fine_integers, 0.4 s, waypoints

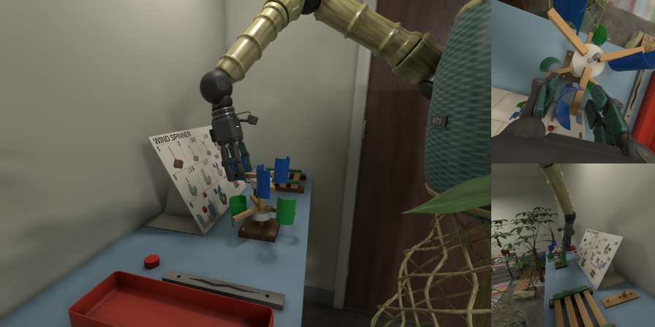R 686 20 170, -27 5 -96, 11 99 2, 58. Base. Camera 565 651 344, 16 -96 -23, -99 -16 0
68553,1991,16955,-1493,-28601,-499,5816,0,0,0

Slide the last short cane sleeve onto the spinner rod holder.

68669,2884,17020,-1495,-28602,-497,5813,1,0,-4
